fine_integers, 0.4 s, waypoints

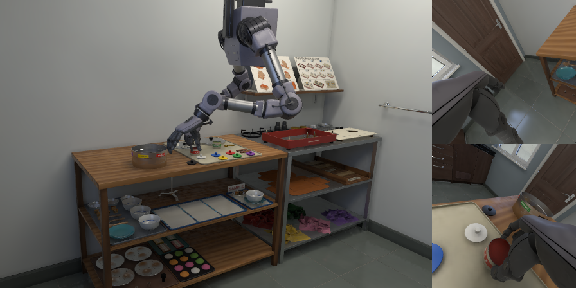R 200 -354 46, -6 8 -99, 73 68 1, 36, tips 15 11 124, 24 81 126, 5 43 74, -11 40 66, -27 37 59. L 353 346 232, 0 0 -100, -100 0 0, 96, tips 15 12 123, 26 -105 124, 5 -106 125, -16 -106 122, -40 -102 103. Base. Camera 538 1697 593, -22 -95 -24, -98 22 3
20032,-35369,4580,-12223,-27962,-737,3564,1492,1146,12442,2357,8104,12583,500,4314,7381,-1129,3989,6576,-2702,3745,5916,35345,34589,23164,-22212,22209,3,9600,1501,1197,12309,2592,-10541,12444,500,-10618,12530,-1612,-10633,12168,-3972,-10202,10319,0,0,0

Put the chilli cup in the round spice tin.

20054,-35478,5787,-12230,-27966,-723,1877,1612,2727,12248,2249,6521,12280,500,4322,6901,-1133,3994,6097,-2702,3745,5616,35341,34576,23160,-22212,22213,0,9600,1500,1194,12310,2591,-10540,12445,500,-10616,12531,-1612,-10633,12168,-3972,-10201,10319,21,5,1
